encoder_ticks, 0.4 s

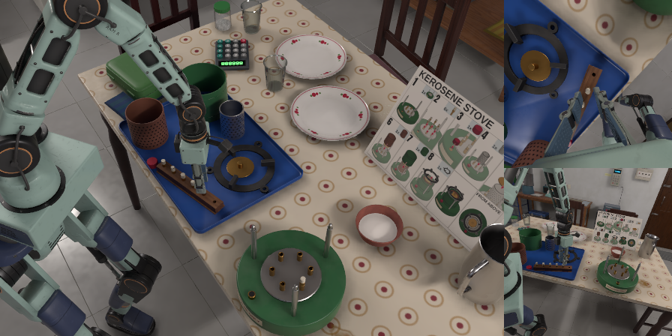R joints -47 32 -5 125 6 23 20, 317 265 843, 1 0 -100, 31 -95 0, 28. Torso joints 371. Base. Camera 803 -515 1958, -26 60 -76, 93 38 -2
1514,2415,1995,3468,2114,2307,2271,28,371,0,0,2048

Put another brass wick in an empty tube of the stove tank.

1524,2461,2005,3463,2119,2265,2265,28,371,0,0,2048
